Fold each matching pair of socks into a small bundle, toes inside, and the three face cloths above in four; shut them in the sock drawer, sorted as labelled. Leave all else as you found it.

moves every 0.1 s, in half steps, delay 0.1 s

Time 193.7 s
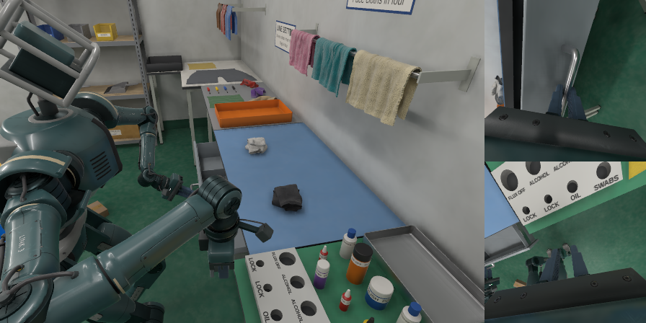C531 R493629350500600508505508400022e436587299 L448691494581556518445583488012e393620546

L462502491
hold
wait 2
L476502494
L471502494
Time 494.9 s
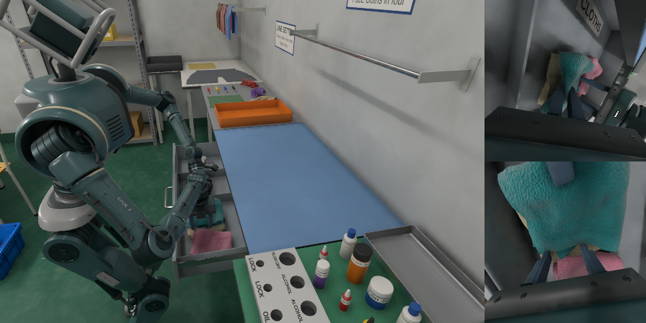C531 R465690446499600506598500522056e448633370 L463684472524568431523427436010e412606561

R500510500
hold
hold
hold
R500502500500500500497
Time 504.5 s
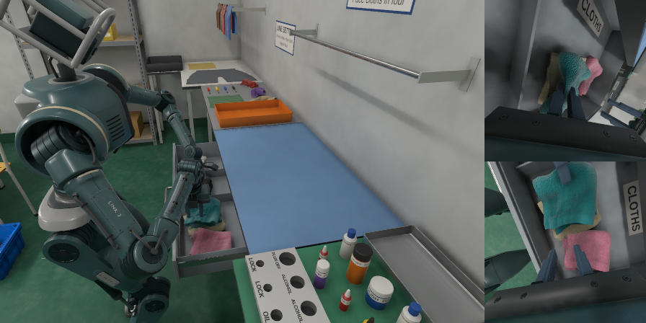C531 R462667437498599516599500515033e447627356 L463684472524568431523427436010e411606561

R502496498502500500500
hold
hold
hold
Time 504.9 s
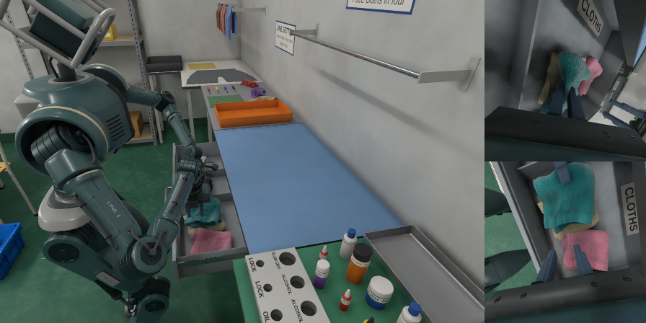C531 R462666437498598517599499515033e447626355 L463684473524568431523427436010e411606561

L500500500500500500518
hold
hold
hold
hold
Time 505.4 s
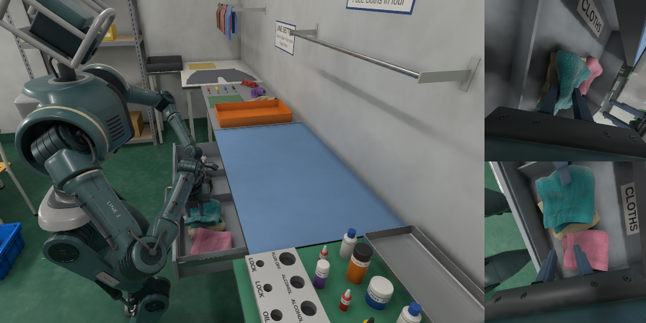C531 R462666437498598517599499515033e447626355 L463684473524568431523427436028e411606561

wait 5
R500492492500502500500 L499494506
R502484482500504500500 L495488511
R505476470500506500500 L494482517e491482514
R506472464500508502500 L493480521
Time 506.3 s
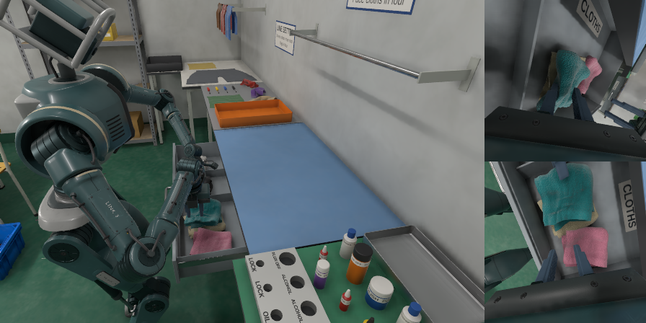C531 R462664434498598517599499513033e447625354 L462682474524568431523427436028e410605562

R508466457500510502500 L490474526
R507460450500510500500 L489468532
R506460444500512500500 L486466534504500499500
R505462442500514502500 L484468535510502500500
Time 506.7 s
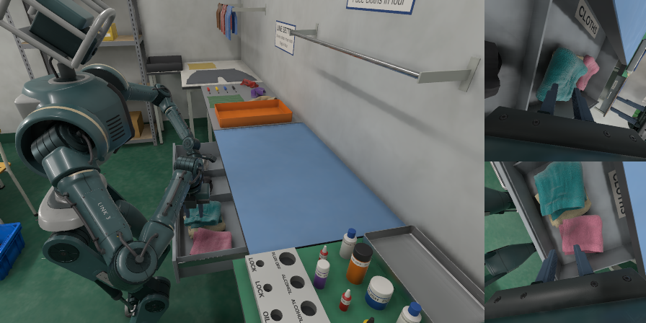C531 R464657425499598518600500506033e446620346 L460676480524568431523427436028e406601567

R505464442500516502500 L482470535515502499500
R505466442500516500500 L481470537515502499500
R505466442500516500500 L478468536514504501500
R503466439500516500500 L478468536514504501500
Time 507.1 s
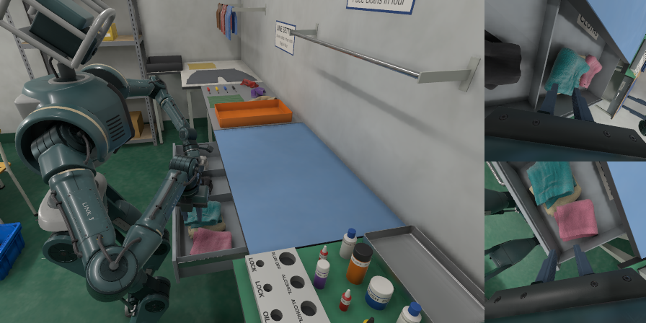C531 R465649412501598518600500495033e442612334 L456670488524574438522433429028e401593571

R503468439498516500500 L476470536514502501500
R501468439498516500500 L473470537514502501500
R502468437500516500500 L471470539515504499500e464464514
R502470437500516500500 L473470539515504499500e462468512
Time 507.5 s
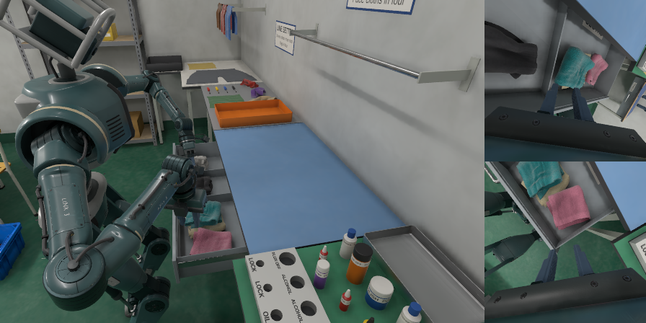C531 R465642400503599517599500483033e435600324 L451663496522581445521441422028e393587575

R502476443500514500500 L474472535512502501500
R500480453500512500500 L477478530510502500500
R501484461500510500500 L481482522508502500500
R501490469 L486488517506502501500
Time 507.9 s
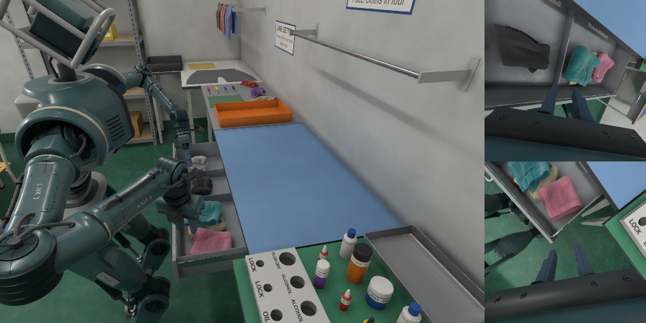C531 R465637389505598517596500474033e426581315 L446658503522585452519448417028e385582577

R500494484500504500500 L492494510504500501500
R499498494 L497498503502500500500
hold
hold
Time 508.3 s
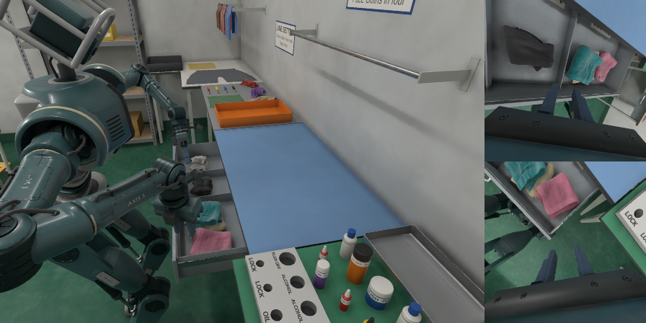C531 R465636386505598517596500471033e422573314 L444656504521586454519450415028e382580577

L487500503500500500496
L472500508500502498500
L456502515503502497496
L445504516503502497496
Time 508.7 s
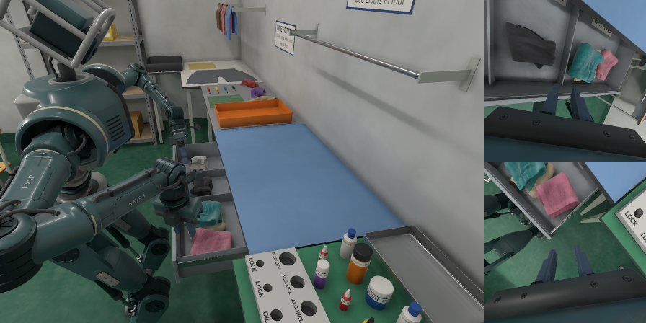C531 R465636386505598517596500471033e422573314 L441656505522586454518450415022e379580578

L436508520503502497496
L431510525503502497496
L434514528503502497496
L440516530503504497496
